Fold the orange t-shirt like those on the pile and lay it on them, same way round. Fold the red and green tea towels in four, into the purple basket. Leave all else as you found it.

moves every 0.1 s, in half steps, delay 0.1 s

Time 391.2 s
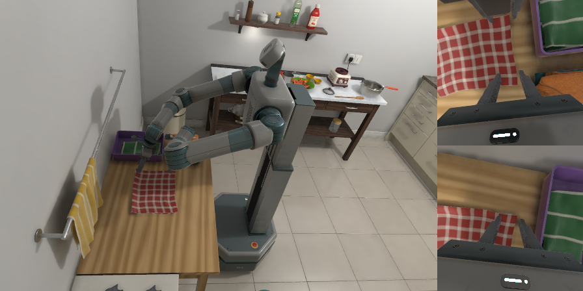C541 R428803534470595494489503599052e480731617 L470803538470595494489503599052e487706464

R492536500 L492538500
R491530498 L492530500e502516502
R494518499 L494518499e500506502
hold
R500500502500500500500
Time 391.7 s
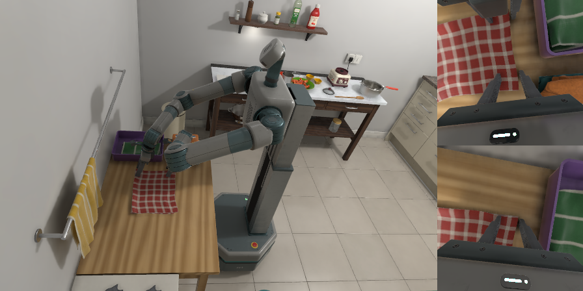C541 R426810533470595494489503599052e482734614 L468810538470595494489503599052e487710466

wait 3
R500500500 L502500500
R500502500 L502502500
R500504500 L500504500
R500504502 L500504500
R500506502 L500504500
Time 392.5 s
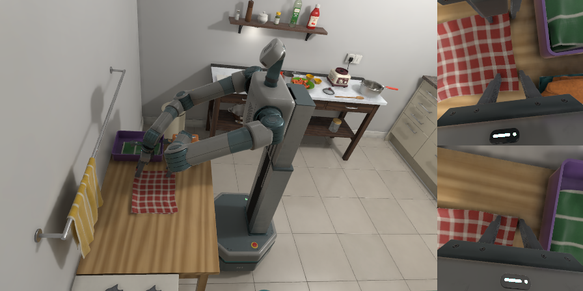C541 R426811533470595494489503599052e482734614 L468811538470595494489503599052e487710466

L500506500
L498506500
hold
R500502502
hold
